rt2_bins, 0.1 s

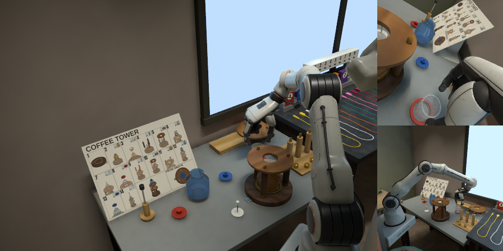R 521 -402 111, -1 0 -100, 64 77 0, 45, tips 21 20 177, 21 112 178, 9 62 105, -14 57 93, -31 55 84. Base. Camera -83 663 935, 59 -62 -52, -75 -66 -7

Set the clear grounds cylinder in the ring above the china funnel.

0 128 128 122 128 128 128 170 128 128 128 128 128 128 128 128 128 128 128 128 128 128 128 128 128 128
